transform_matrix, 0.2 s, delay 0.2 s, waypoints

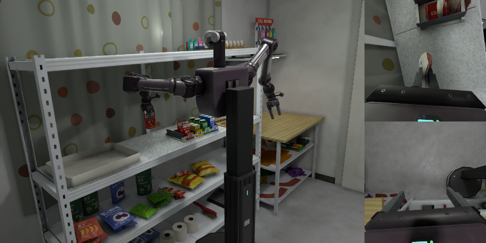R 72 -592 126, -29 -10 -95, -20 98 -4, 110. L 490 250 188, 26 -21 -94, -95 12 -28, 12. Base. Camera -1126 1115 633, 79 -56 -26, -59 -81 -5
right matrix: -0.937 -0.201 -0.285 0.072 -0.181 0.979 -0.095 -0.592 0.299 -0.038 -0.954 0.126; gripper: 0.110
left matrix: -0.171 -0.951 0.256 0.490 -0.971 0.120 -0.206 0.250 0.165 -0.284 -0.945 0.188; gripper: 0.012
base: 0.000 0.000 0.000

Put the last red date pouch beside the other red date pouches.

right matrix: -0.937 -0.201 -0.284 0.072 -0.180 0.979 -0.099 -0.591 0.298 -0.042 -0.954 0.126
left matrix: -0.072 -0.984 0.161 0.497 -0.957 0.023 -0.290 0.150 0.281 -0.175 -0.943 0.188; gripper: 0.011
base: 0.000 -0.001 0.000
